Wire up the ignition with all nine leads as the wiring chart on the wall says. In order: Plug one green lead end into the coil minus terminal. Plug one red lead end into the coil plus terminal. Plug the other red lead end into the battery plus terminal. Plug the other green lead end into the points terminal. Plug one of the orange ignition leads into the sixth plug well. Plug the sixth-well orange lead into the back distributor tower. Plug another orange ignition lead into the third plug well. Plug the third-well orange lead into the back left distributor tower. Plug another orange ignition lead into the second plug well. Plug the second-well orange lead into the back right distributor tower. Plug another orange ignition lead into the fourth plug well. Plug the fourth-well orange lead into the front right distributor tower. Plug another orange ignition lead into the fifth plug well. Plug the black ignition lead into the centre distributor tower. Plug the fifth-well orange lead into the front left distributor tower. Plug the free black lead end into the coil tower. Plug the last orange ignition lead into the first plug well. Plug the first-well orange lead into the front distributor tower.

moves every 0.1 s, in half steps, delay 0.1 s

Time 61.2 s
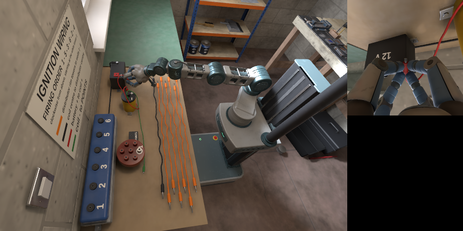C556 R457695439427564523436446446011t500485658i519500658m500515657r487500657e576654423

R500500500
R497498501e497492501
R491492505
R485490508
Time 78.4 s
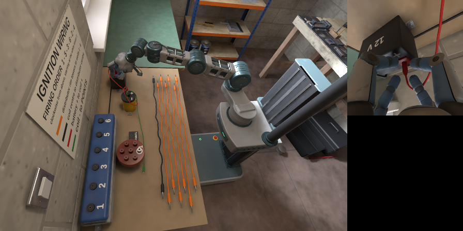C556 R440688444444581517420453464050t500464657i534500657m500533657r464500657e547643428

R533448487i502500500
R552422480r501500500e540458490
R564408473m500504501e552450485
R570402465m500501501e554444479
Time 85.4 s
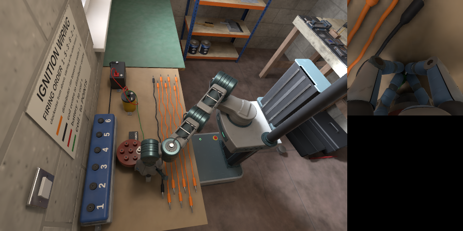C556 R499719310499600500400499494011t500486653i509500651m500517655r483500655e548663354

R508496488498510499500t500501500i499500499m500489494r511500495
R510498478498516499500t500497502i505500503m500495498r505500498
R512500475500518500500t500495503i507500504m500498499r502500499
R513498473500518500500i506500503r503500499
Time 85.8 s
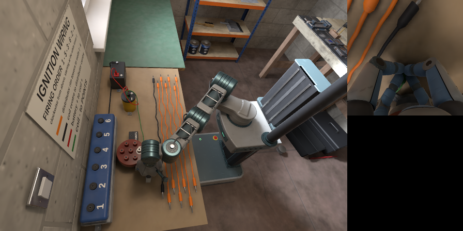C556 R500719307500600500400500502012t500485654i511500652m500516655r481500656e549663352

R513498473500518500500t500498501
R512500475500518500500
R512500475500518500500
R514500476500518500500
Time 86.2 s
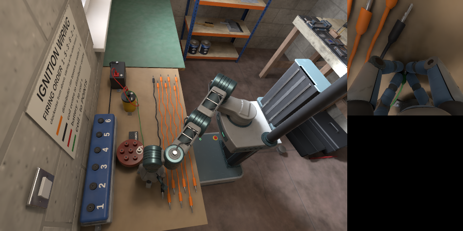C556 R503719302500600500401500515015t500482655i516500654m500517655r481500656e550663347

R511498477500518500500
R510500480500514500500
hold
hold
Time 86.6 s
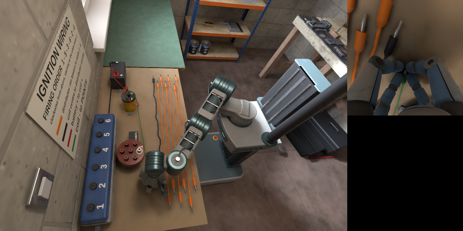C556 R505719297500600500404500526015t500482655i516500654m500516655r481500656e550663344

hold
hold
hold
hold
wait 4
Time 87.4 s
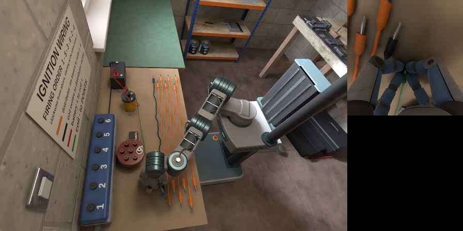C556 R505719298500600500404500526015t500482655i516500654m500516655r481500656e550663344

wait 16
R507500499502512501500
R512500497502522501500
R511500496500518500500
hold
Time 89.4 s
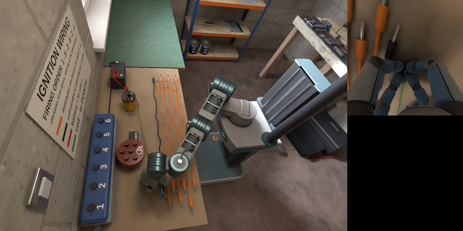C556 R507719297500600500407500536015t500482655i516500654m500516655r481500656e551662343

hold
Rm500498499
Rt500498501i502500501m500501500r502500499
Rt500495501i506500502m500505501r498500500
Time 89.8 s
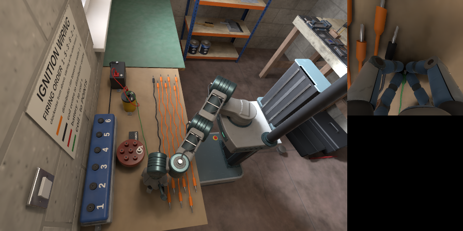C556 R507719297500600500407500537016t500482656i516500655m500517655r481500656e551663343

Rt500493502i509500503m500508502r495500501
Ri508500502m500508502r494500501
Rt500497501m500505501
hold
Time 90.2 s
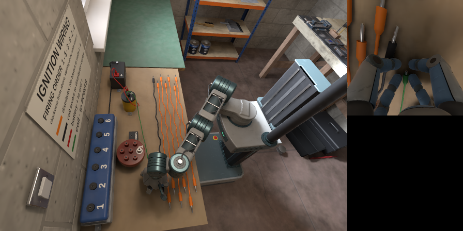C556 R507719297500600500407500537031t500475657i525500657m500525657r475500657e551663343

hold
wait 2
R500500500500506500500
R497500501500510500500
R496500503500512500500
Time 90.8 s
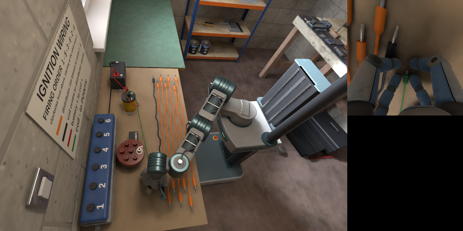C556 R506719297500600500408500539032t500475657i525500657m500526657r474500657e551663342

R494500508500512500500
R492500521
R490500531
R490498535
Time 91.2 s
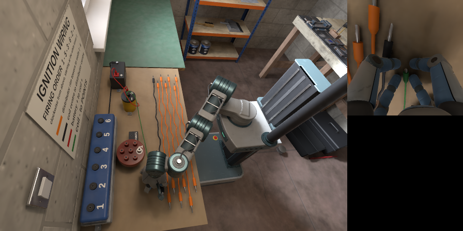C556 R505719300500600500411500545032t500475657i525500657m500526657r474500657e550663345

R489500532
R492506521
R497510507
hold
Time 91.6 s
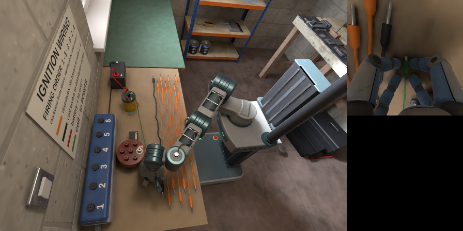C556 R503719305500600500410500545032t500475657i525500657m500526657r474500657e550663348

hold
Rt500504500i496500500m500496500r504500500
hold
Rt500505500i496500500
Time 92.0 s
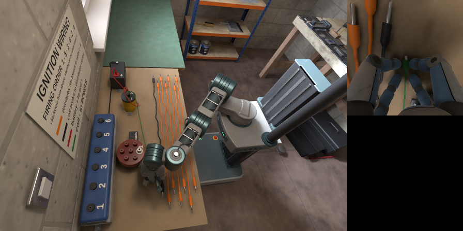C556 R503719305500600500410500544027t500477657i523500657m500523657r477500657e550663348

R499510502t500505500i496500500m500496500r504500500
Rt500505500i496500500m500496500r504500500
Rt500505500i496500500m500496500r504500500
Rt500499500i501500500m500496500r504500500
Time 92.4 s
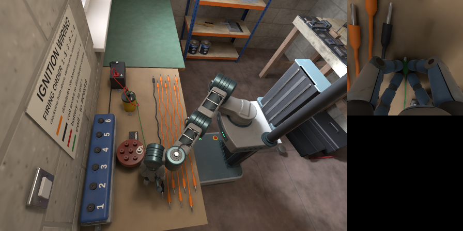C556 R504719305500600499410501544018t500482658i520500657m500519657r481500657e550663348

Rt500499500i501500500m500496500r504500500
Rm500496500r504500500
Rm500496500r504500500
Rm500496500r504500500
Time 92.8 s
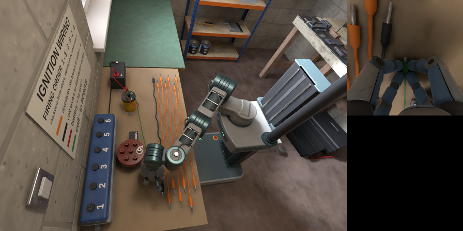C556 R503719305500600499410500544015t500481657i520500657m500515657r486500657e550663348

Rm500496500r504500500
Rt500502499i498500499m500498499r502500499
Rt500506497i492500496m500493496r507500496
Rt500506498i492500497
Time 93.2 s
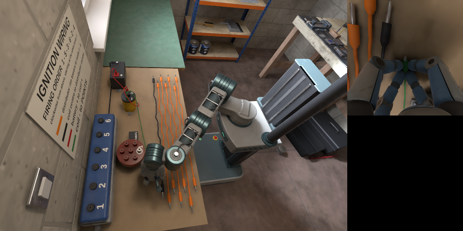C556 R503719305500600500410500545013t500482657i519500657m500513657r487500657e550663348

hold
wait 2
Re503506512
Re505506522
Re504506524
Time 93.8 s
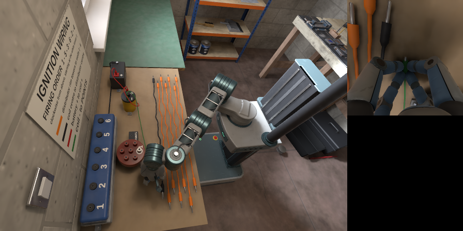C556 R503719305500600500410500545011t500483657i518500657m500513657r488500657e550663350

Re503506530
hold
Re501506521
Re499508526
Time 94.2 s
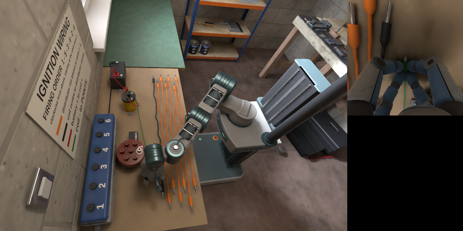C556 R503719305500600500410500545011t500483657i518500657m500513657r488500657e551663355

hold
R500508500e494508522
Re492506521
hold
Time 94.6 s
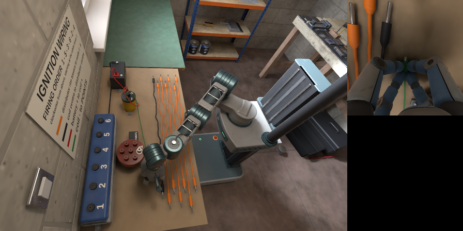C556 R503719305500600500410500545011t500483657i518500657m500513657r488500657e550663359

Re494502513
Re493486514
Re495460515
Re495442515
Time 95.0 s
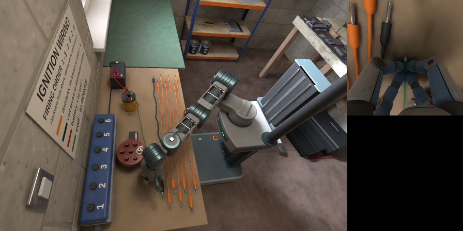C556 R503719305500600500410500545011t500483657i518500657m500513657r488500657e549663359

Re495428515
Re495424515
Re495424515
hold
hold
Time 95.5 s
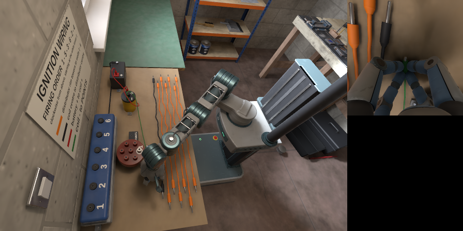C556 R503719305499600500410499544011t500483657i518500657m500513657r488500657e549654361

hold
hold
Re494378486
Re484302464
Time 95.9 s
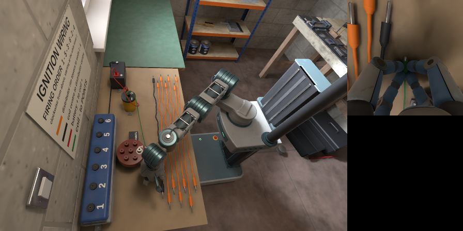C556 R503719305500600500410500544011t500483657i518500657m500513657r488500656e548649361

Re486324460
R508498506499498502500e498380472
R511482505498492504500
R514464509496478509500
